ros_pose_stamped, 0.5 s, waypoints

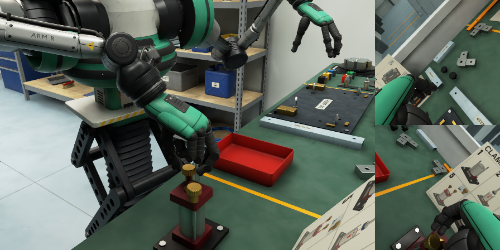R 410 -125 148, -1 0 -100, 82 57 0, 31, tips 15 24 124, 24 70 125, 6 70 125, -10 40 66, -21 39 60. L 315 447 258, 1 0 -100, -100 0 -1, 96, tips 15 12 123, 21 -106 124, 4 -106 125, -12 -107 122, -28 -104 102. Base. Camera 777 -443 435, -69 60 -40, 66 75 -2
right_pose: {position: {x: 0.4096, y: -0.1247, z: 0.1483}, orientation: {x: -0.463, y: -0.886, z: 0.000, w: 0.004}}
right_gripper: {position: 0.0308}
right_thumb: {thumb_x: 0.0151, thumb_y: 0.0240, thumb_z: 0.1239}
right_index: {index_x: 0.0236, index_y: 0.0698, index_z: 0.1251}
right_middle: {middle_x: 0.0064, middle_y: 0.0699, middle_z: 0.1254}
right_ring: {ring_x: -0.0098, ring_y: 0.0404, ring_z: 0.0658}
right_little: {little_x: -0.0214, little_y: 0.0392, little_z: 0.0596}
left_pose: {position: {x: 0.3148, y: 0.4466, z: 0.2582}, orientation: {x: -0.706, y: 0.708, z: -0.001, w: 0.003}}
left_gripper: {position: 0.0960}
left_thumb: {thumb_x: 0.0151, thumb_y: 0.0120, thumb_z: 0.1231}
left_index: {index_x: 0.0211, index_y: -0.1057, index_z: 0.1242}
left_middle: {middle_x: 0.0040, middle_y: -0.1062, middle_z: 0.1253}
left_ring: {ring_x: -0.0125, ring_y: -0.1069, ring_z: 0.1215}
left_little: {little_x: -0.0281, little_y: -0.1044, little_z: 0.1022}
base: {forward: 0.0000, left: 0.0000, turn_left: 0.000}

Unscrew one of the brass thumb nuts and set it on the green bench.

right_pose: {position: {x: 0.4106, y: -0.1241, z: 0.1483}, orientation: {x: -0.848, y: -0.530, z: -0.003, w: 0.003}}
right_thumb: {thumb_x: 0.0152, thumb_y: 0.0238, thumb_z: 0.1237}
right_middle: {middle_x: 0.0064, middle_y: 0.0700, middle_z: 0.1253}
right_ring: {ring_x: -0.0099, ring_y: 0.0402, ring_z: 0.0653}
right_little: {little_x: -0.0212, little_y: 0.0392, little_z: 0.0596}
left_pose: {position: {x: 0.3151, y: 0.4469, z: 0.2583}, orientation: {x: -0.706, y: 0.708, z: -0.001, w: 0.003}}
base: {forward: 0.0001, left: 0.0000, turn_left: 0.000}
